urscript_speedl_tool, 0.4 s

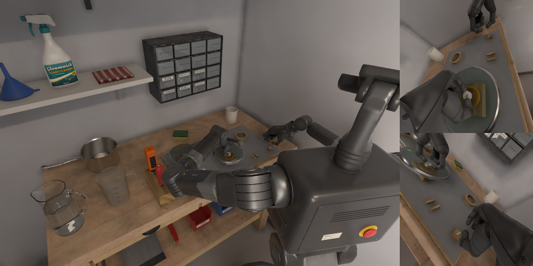R 391 780 992, -12 99 8, -80 -15 59, 5, tips 17 33 107, 18 61 108, 6 44 75, -10 40 66, -21 39 60. L 143 785 904, 0 100 0, -48 0 -88, 8, tips 18 -30 106, 18 -61 109, 6 -44 69, -10 -41 61, -21 -40 56. Base. Camera 836, -1 58 81, 100 1 0

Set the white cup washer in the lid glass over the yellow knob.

speedl(in_tool([0.000, 0.000, 0.000, 0.00, 0.00, 0.00]), a=5) # right
rq_move(243) # right
set_thumb([0.000, 0.000, 0.000]) # right
set_index([0.000, 0.000, 0.000]) # right
set_middle([0.000, 0.000, 0.000]) # right
set_ring([0.000, 0.000, 0.000]) # right
set_little([0.000, 0.000, 0.000]) # right
speedl(in_tool([-0.002, -0.002, -0.014, 0.00, 0.00, 0.00]), a=5) # left
rq_move(245) # left
set_thumb([0.000, 0.000, 0.000]) # left
set_index([0.000, 0.000, 0.000]) # left
set_middle([0.000, 0.000, 0.000]) # left
set_ring([0.000, 0.000, 0.000]) # left
set_little([0.000, 0.000, 0.000]) # left
set_base([0.000, 0.000, 0.000])
